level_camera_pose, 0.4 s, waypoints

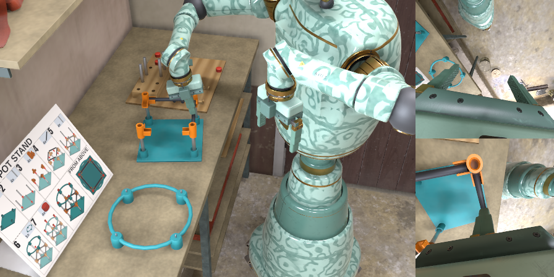R -89 1086 1383, 19 98 -1, 98 -19 3, 0. L 140 849 978, 0 100 0, 57 0 -82, 110. Base. Camera 1228, -2 66 75, 100 4 0
R478772596519598499598481503000 L535712495500600500557500418110 B500500500

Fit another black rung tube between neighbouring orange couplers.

R477765602517598503594483530021
